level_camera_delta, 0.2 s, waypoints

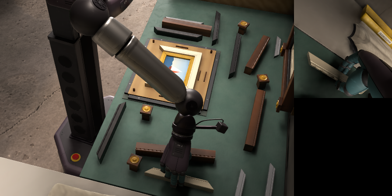R 99 1018 580, 0 100 1, -29 1 -96, 22, tips 15 27 124, 24 63 126, 6 64 125, -10 40 66, -21 39 60. Base. Camera 1043, 0 75 66, 100 0 0

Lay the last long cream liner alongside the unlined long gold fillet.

R500500500500500500485t500499500i500499499m500498500r500500500l500500500 B500500500
